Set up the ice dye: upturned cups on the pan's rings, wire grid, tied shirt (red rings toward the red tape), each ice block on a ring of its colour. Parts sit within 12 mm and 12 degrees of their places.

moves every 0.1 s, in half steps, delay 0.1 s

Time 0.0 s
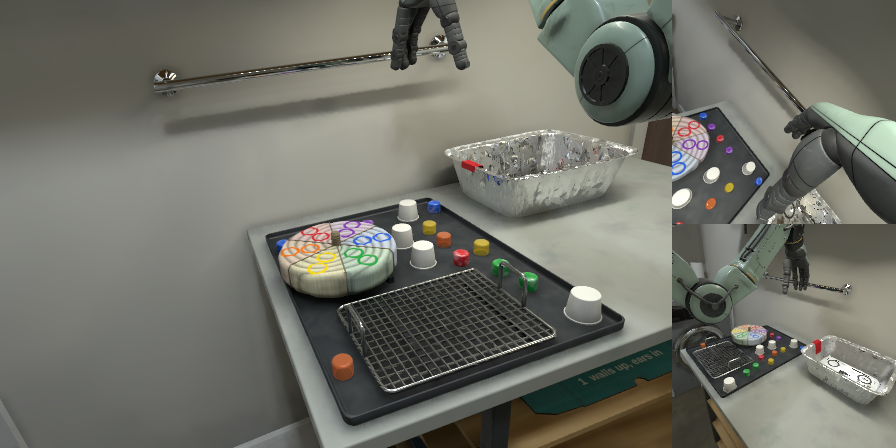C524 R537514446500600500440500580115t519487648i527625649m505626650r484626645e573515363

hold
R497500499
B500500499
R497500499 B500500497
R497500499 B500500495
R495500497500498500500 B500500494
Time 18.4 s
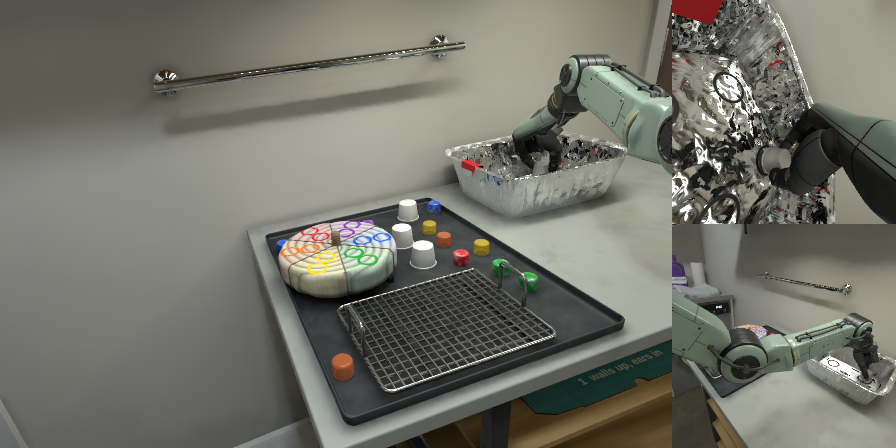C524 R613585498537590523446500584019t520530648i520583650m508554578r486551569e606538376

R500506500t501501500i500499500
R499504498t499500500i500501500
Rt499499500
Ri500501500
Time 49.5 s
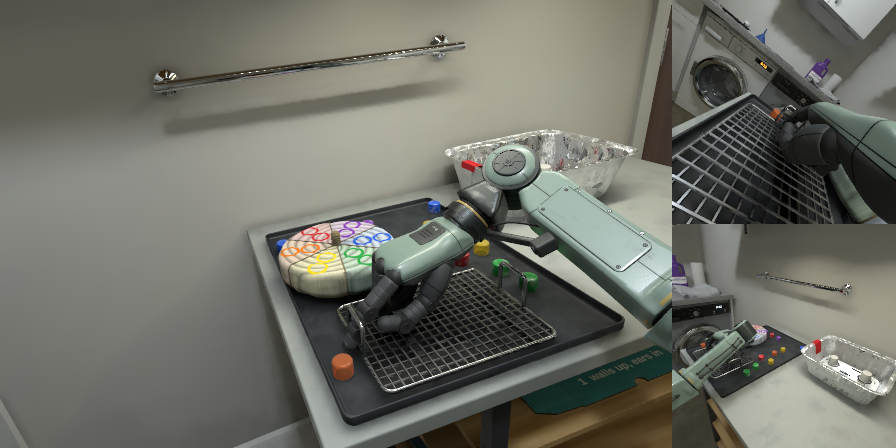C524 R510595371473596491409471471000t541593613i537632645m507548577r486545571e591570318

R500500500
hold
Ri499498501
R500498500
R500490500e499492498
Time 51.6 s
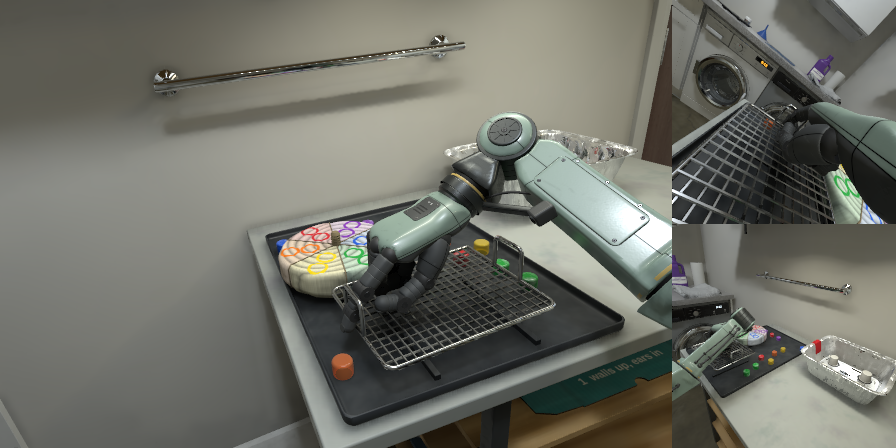C524 R510585371475596492408474470000t541593613i538631645m507548577r486545571e590565319

R511440507500526500500i499498501
R518442517500532500500
R528452529499536498500
R537464536499536498500
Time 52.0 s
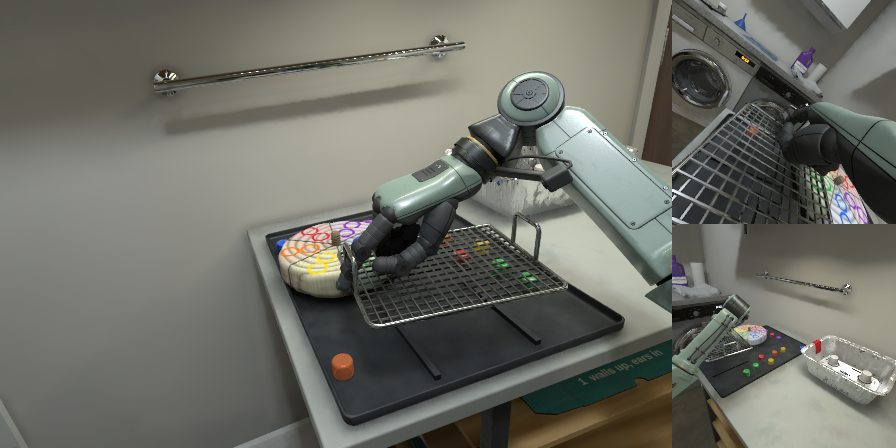C524 R512572374474596497404473488000t541593613i537632645m507548577r486545571e592565317

R543478541500536500500
R543486543500536500500
R545492547501536497500
R545496548501536497500
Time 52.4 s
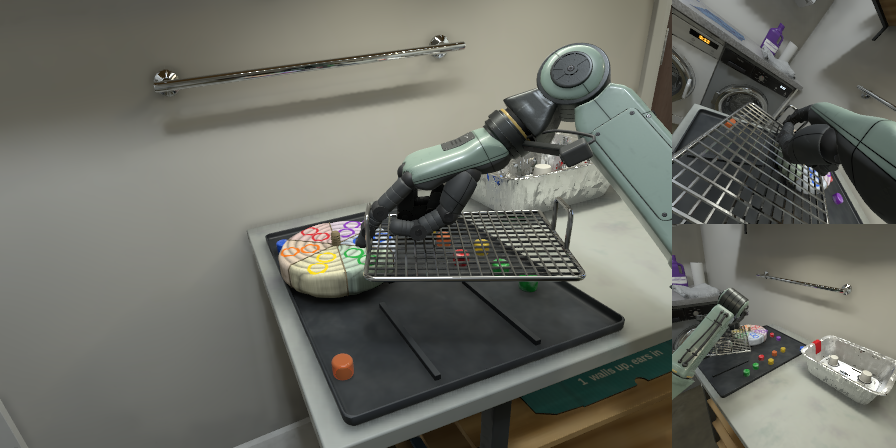C524 R522566384474596505406473519000t541593613i537631645m507548577r486545571e595566314

R546500546500536500500
R546500546500536500500
R546498546501536497500i500498500
R544500545501536497500
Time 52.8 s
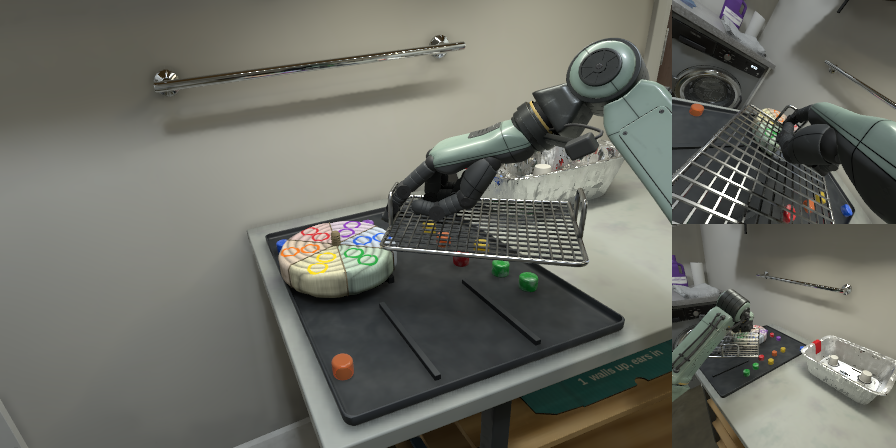C524 R533566395476596511415473545000t541593613i537632645m507548577r486545571e597567311

R544500545501536497500
R545500547501536497500
R545500547501536497500i500498501
R545500547500538500500
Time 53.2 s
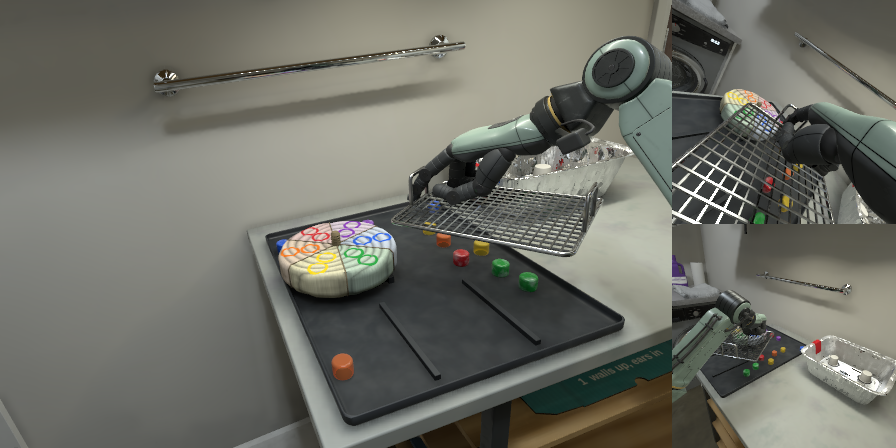C524 R542566404480597517428474564000t541593613i537632645m507548577r486545571e598567310

R543500547500536500500
R545500548501536497500
R545500548501536497500
R545500547499536498500
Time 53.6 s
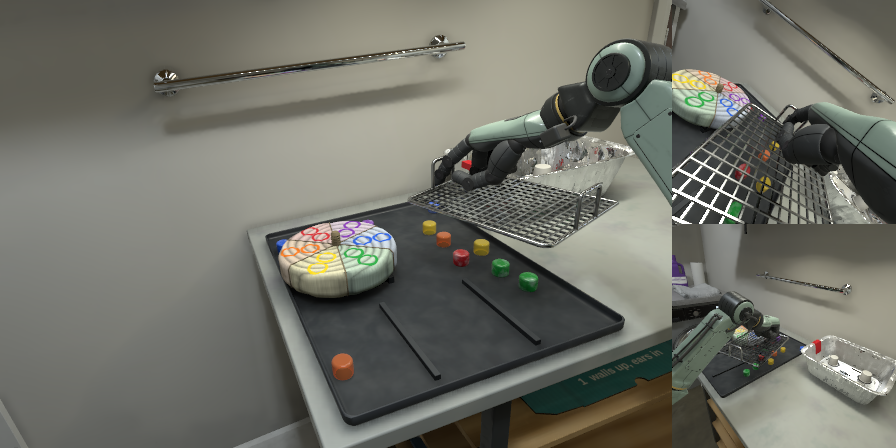C524 R552566415485596522449474582000t541593613i537632645m507548577r486545571e598567312

R543500547499538498500
R543498547501536497500
R543500547501536497500
R543500549501536497500
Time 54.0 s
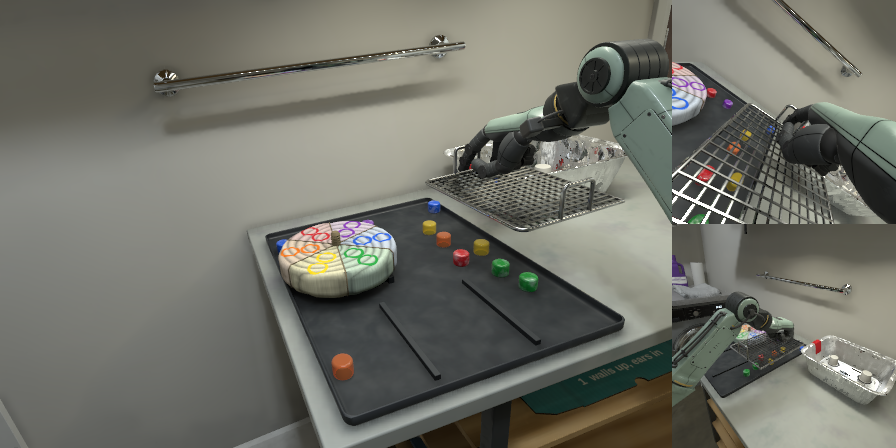C524 R562566426492597525473474593000t541593613i537632645m507548577r486545571e597566315

R543500549500536500500
R543500549500538500500
R543498549499538498500
R543498547499536498500
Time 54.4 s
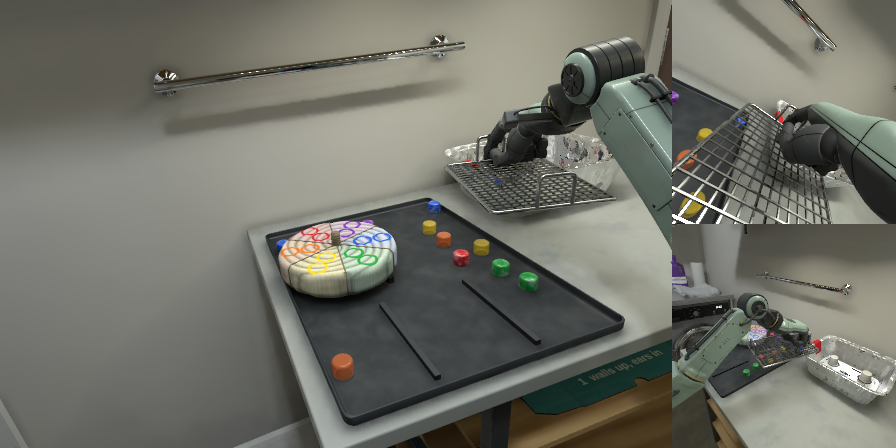C524 R573566437499597526501474597000t541593613i537632645m507548577r486545571e595565322

R543500547501536497500
R543500549501536497500
R543500549499536498500
R543500549499536498500
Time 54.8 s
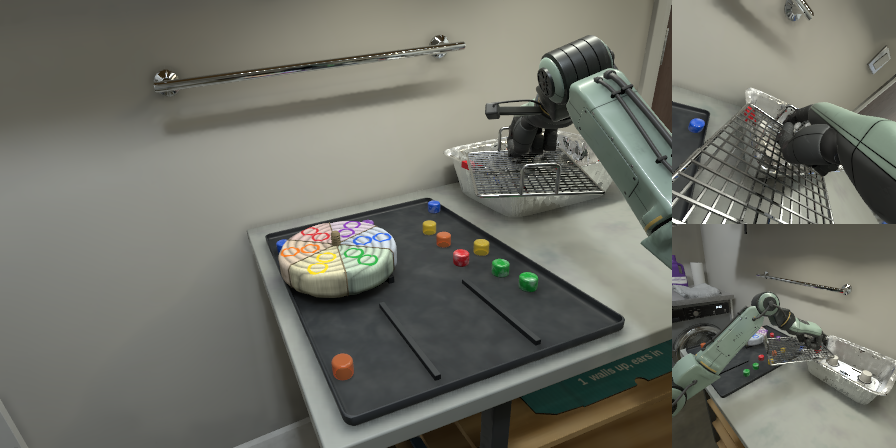C524 R583566448507596525528474592000t541593613i537632645m507548577r486545571e593562331

R543500549499536498500i500497500
R543498549500536500500
R543498549500536500500
R543500549499536498500i500497501
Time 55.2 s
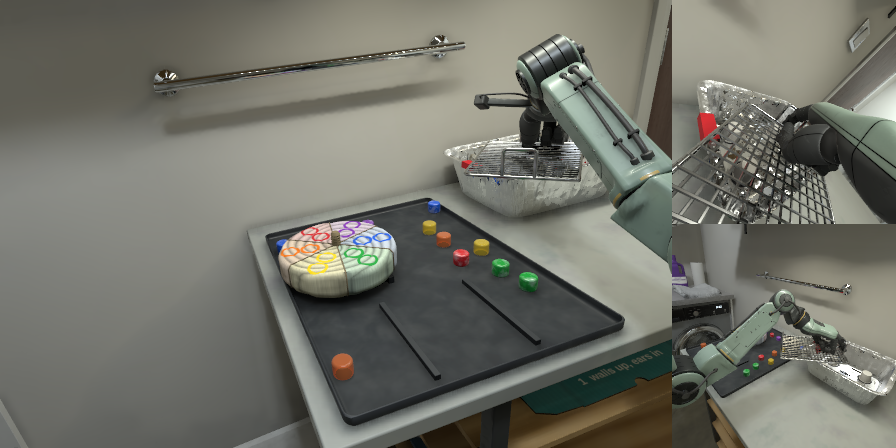C524 R593566458513597522552474581000t541593613i537631645m507548577r486545571e591557343

R543500549499536498500i500496501
R543498549500536500500
R544498551500536500500
R541498550500536500500i499497501
